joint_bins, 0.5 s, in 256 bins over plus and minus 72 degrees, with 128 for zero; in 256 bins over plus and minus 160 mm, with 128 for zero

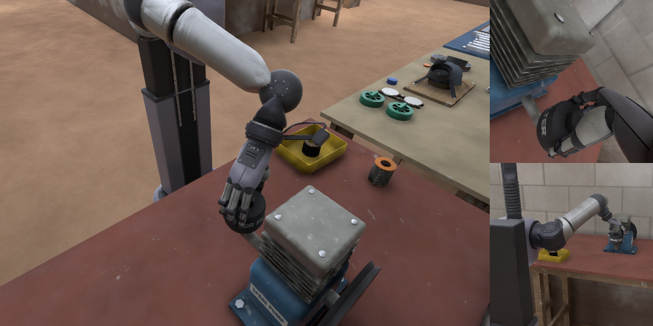R joints 117 30 39 64 91 76 -76, 621 -314 140, 1 0 -100, 24 -97 0, 68, tips 7 0 105, 21 78 107, 7 82 105, -10 80 102. Torso joints 769. Camera 841 -561 532, -52 54 -66, 69 72 5

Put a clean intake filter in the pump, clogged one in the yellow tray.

133 129 129 129 129 130 123 243 119 106 127 131 139 126 130 140 128 128 135 128 128
